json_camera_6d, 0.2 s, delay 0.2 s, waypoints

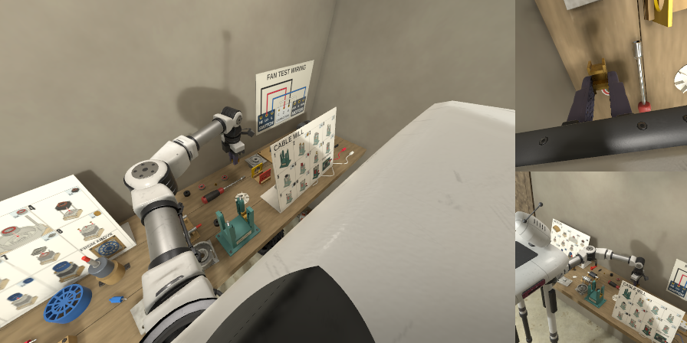R -112 -52 805, -6 67 74, 64 60 -49, 19. Base. Camera 609, 0 -72 -69
{"arm": {"position": [-0.112, -0.052, 0.805], "rotation": [0.768, -0.437, 0.468, 0.637, 0.595, -0.490], "gripper": 0.019}, "base": [0.000, 0.000, 0.000]}

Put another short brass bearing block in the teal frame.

{"arm": {"position": [-0.112, -0.033, 0.712], "rotation": [0.947, -0.201, 0.250, 0.317, 0.699, -0.641], "gripper": 0.010}, "base": [0.000, 0.000, 0.000]}
